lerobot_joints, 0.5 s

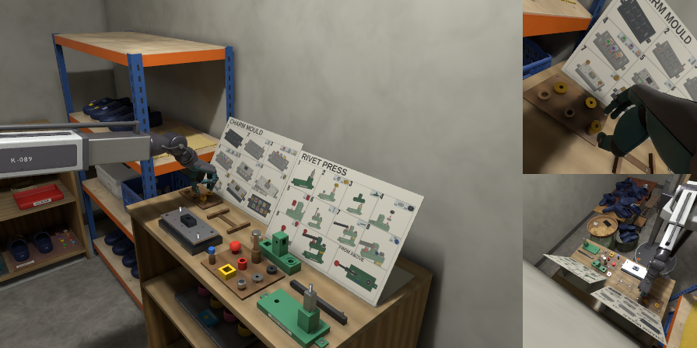R joints -9 81 166 -2 -44 3, 788 124 73, 0 -1 -100, 99 12 -1, 35, tips 15 23 122, 24 73 123, 6 73 123, -9 32 79, -18 32 70. Torso joints 696. Base. Camera 252 -1070 704, 50 76 -40, 84 -55 1
{"j1.pos": -8.8, "j2.pos": 80.9, "j3.pos": 165.6, "j4.pos": -2.4, "j5.pos": -44.3, "j6.pos": 3.1, "grip.pos": 38, "thumb_x.pos": 15.0, "thumb_y.pos": 22.6, "thumb_z.pos": 121.9, "index_x.pos": 24.1, "index_y.pos": 72.6, "index_z.pos": 122.6, "middle_x.pos": 5.9, "middle_y.pos": 72.6, "middle_z.pos": 122.7, "ring_x.pos": -8.7, "ring_y.pos": 31.8, "ring_z.pos": 78.7, "little_x.pos": -17.9, "little_y.pos": 32.1, "little_z.pos": 70.5, "t1.pos": 696.3, "forward.pos": 0.0, "left.pos": 0.0, "turn_left.pos": 0.0}

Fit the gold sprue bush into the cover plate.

{"j1.pos": -8.7, "j2.pos": 80.7, "j3.pos": 165.3, "j4.pos": -1.8, "j5.pos": -43.8, "j6.pos": 2.9, "grip.pos": 38, "thumb_x.pos": 15.1, "thumb_y.pos": 22.5, "thumb_z.pos": 122.0, "index_x.pos": 24.2, "index_y.pos": 72.8, "index_z.pos": 122.6, "middle_x.pos": 5.9, "middle_y.pos": 72.8, "middle_z.pos": 122.7, "ring_x.pos": -8.7, "ring_y.pos": 31.7, "ring_z.pos": 78.0, "little_x.pos": -17.6, "little_y.pos": 32.9, "little_z.pos": 70.6, "t1.pos": 696.3, "forward.pos": 0.0, "left.pos": 0.0, "turn_left.pos": 0.0}
